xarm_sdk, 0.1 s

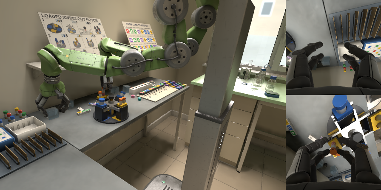R 523 90 162, -1 1 -100, -86 50 2, 28, tips 19 -22 146, 18 22 147, -18 17 145, -18 -17 145. L 467 466 155, 22 -5 -97, 21 98 0, 56, tips 18 36 146, 18 -36 146, -18 -36 147, -18 36 146. Base. Camera -255 838 527, 52 -78 -35, -82 -58 7
right.set_servo_cartesian([523.4, 89.9, 162.3, 179.0, 0.3, -120.1])
right.set_gripper_position(185)
right.move_thumb(18.9, -21.8, 146.2)
right.move_index(18.4, 21.8, 146.7)
right.move_middle(-18.4, 16.9, 144.7)
right.move_ring(-18.4, -17.4, 144.8)
left.set_servo_cartesian([466.9, 466.4, 155.4, -179.9, 13.1, 167.7])
left.set_gripper_position(375)
left.move_thumb(18.3, 35.9, 146.2)
left.move_index(18.4, -35.8, 146.2)
left.move_middle(-18.4, -35.7, 146.5)
left.move_ring(-18.4, 35.6, 146.2)
base.move(0.0, 0.0, 0.0)

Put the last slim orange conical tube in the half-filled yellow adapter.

right.set_servo_cartesian([523.7, 68.5, 168.5, 178.9, 0.2, -120.1])
right.set_gripper_position(184)
right.move_thumb(18.9, -21.9, 146.2)
right.move_index(18.4, 21.3, 146.6)
right.move_middle(-18.4, 15.7, 144.3)
right.move_ring(-18.4, -16.4, 144.8)
left.set_servo_cartesian([501.5, 428.2, 146.6, -179.9, 17.9, 169.7])
left.set_gripper_position(379)
left.move_thumb(18.3, 35.4, 146.4)
left.move_index(18.4, -36.2, 146.2)
left.move_middle(-18.4, -36.1, 146.5)
left.move_ring(-18.4, 36.0, 146.2)
base.move(0.0, -0.1, 0.0)
